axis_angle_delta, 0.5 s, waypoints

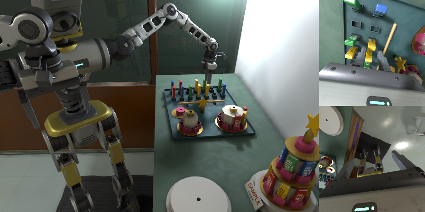R 388 -108 1220, 0 0 -100, 0 -100 0, 110. L 103 715 945, 0 0 -100, 86 -51 0, 35. Base. Camera 887 -159 1525, -69 47 -55, 57 82 -2

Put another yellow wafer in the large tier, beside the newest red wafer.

right position: 0.0 0.0 0.0
left position: -0.2 0.1 -3.2; rotation: -0.42 0.90 -0.04 0.5
base: 0.0 0.0 0.0
